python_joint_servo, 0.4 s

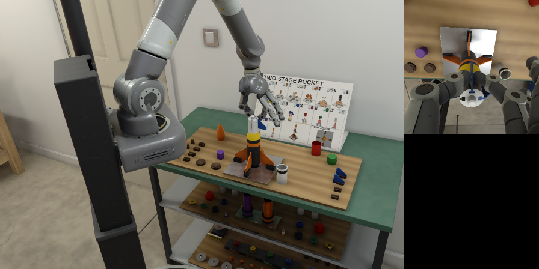R joints -17 32 7 115 -23 39 74, 518 179 238, 4 -5 -100, 65 -76 6, 1, tips 0 -12 175, 30 95 176, 0 11 178, -30 98 175. Torso joints 907. Base. Camera -65 -970 912, 26 83 -50, 94 -34 -9
arm.servo_j([-0.303, 0.561, 0.124, 2.000, -0.410, 0.676, 1.291])
arm.gripper.move(0.001)
arm.move_thumb(0.000, -0.012, 0.175)
arm.move_index(0.030, 0.095, 0.176)
arm.move_middle(0.000, 0.011, 0.178)
arm.move_ring(-0.030, 0.098, 0.175)
torso.move(0.907)
base.move(0.000, 0.000, 0.000)

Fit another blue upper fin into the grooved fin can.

arm.servo_j([-0.303, 0.563, 0.124, 2.000, -0.410, 0.675, 1.291])
arm.gripper.move(0.013)
arm.move_thumb(0.000, -0.019, 0.175)
arm.move_index(0.030, 0.115, 0.164)
arm.move_middle(0.000, 0.017, 0.178)
arm.move_ring(-0.030, 0.117, 0.163)
